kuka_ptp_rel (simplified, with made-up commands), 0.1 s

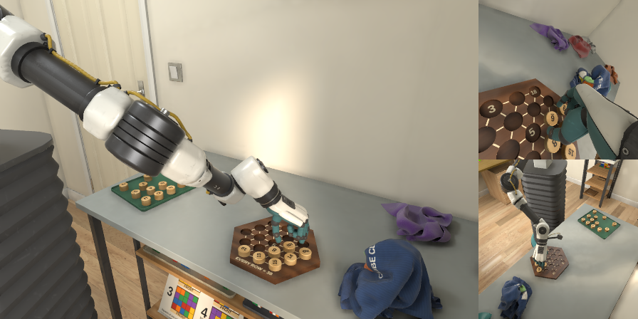R joints -34 62 76 21 -47 102, 205 -714 832, 0 0 -100, 13 -99 0, 29, tips 15 16 124, 15 77 126, 6 44 74, -10 41 65, -22 40 59. Torso joints 448. Base. Camera -492 -715 1359, 90 18 -40, 19 -98 -1

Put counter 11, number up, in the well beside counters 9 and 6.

PTP_REL {A1 -0.76, A2 0.79, A3 0.85, A4 0.20, A5 0.00, A6 0.56}
GRIP(28.8)
